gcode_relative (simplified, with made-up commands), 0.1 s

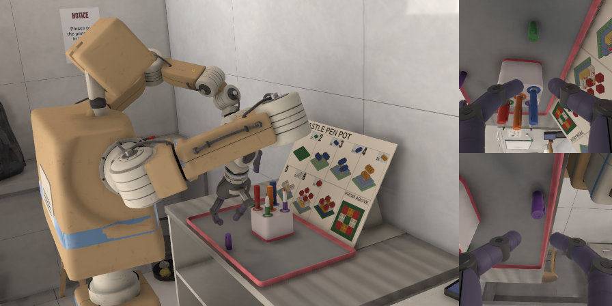R 321 -25 898, 0 41 -91, -100 -1 0, 29, tips 0 -23 146, 0 23 147. L 482 142 957, 7 -40 -91, 98 18 0, 25, tips 0 21 146, 0 -20 147. Base. Camera -197 -1173 1439, 41 87 -27, 89 -44 -7

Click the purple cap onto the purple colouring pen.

T1 G91 G1 X-0.4 Y0.5 Z-9.4 A0.0 B0.0 C0.0 S29.1
T2 G91 G1 X0.0 Y0.0 Z0.0 A0.0 B0.0 C0.0 S25.2
